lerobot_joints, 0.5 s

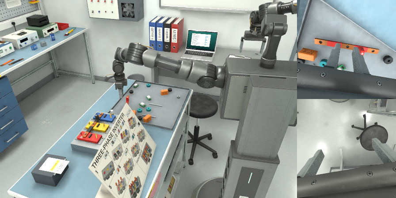R joints 154 -7 -134 95 -28 59 -160, 457 -3 348, 0 0 -100, 0 100 0, 110. L joints 22 111 -55 79 -63 25 -9, 204 790 96, -1 0 -100, 98 18 0, 28. Torso joints 715. Base. Camera -1039 315 928, 81 19 -55, 21 -98 -3
{"right_j1.pos": 154.1, "right_j2.pos": -6.7, "right_j3.pos": -134.1, "right_j4.pos": 95.3, "right_j5.pos": -27.7, "right_j6.pos": 58.7, "right_j7.pos": -159.6, "right_grip.pos": 100, "left_j1.pos": 22.4, "left_j2.pos": 110.7, "left_j3.pos": -55.2, "left_j4.pos": 78.6, "left_j5.pos": -62.8, "left_j6.pos": 24.6, "left_j7.pos": -8.7, "left_grip.pos": 25, "t1.pos": 714.8, "forward.pos": 0.0, "left.pos": 0.0, "turn_left.pos": 0.0}

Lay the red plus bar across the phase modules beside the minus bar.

{"right_j1.pos": 154.2, "right_j2.pos": -6.6, "right_j3.pos": -134.1, "right_j4.pos": 95.4, "right_j5.pos": -27.7, "right_j6.pos": 58.7, "right_j7.pos": -159.6, "right_grip.pos": 100, "left_j1.pos": 12.8, "left_j2.pos": 102.6, "left_j3.pos": -37.4, "left_j4.pos": 74.8, "left_j5.pos": -70.0, "left_j6.pos": 18.1, "left_j7.pos": -4.7, "left_grip.pos": 25, "t1.pos": 714.8, "forward.pos": 0.2, "left.pos": 0.0, "turn_left.pos": 0.0}
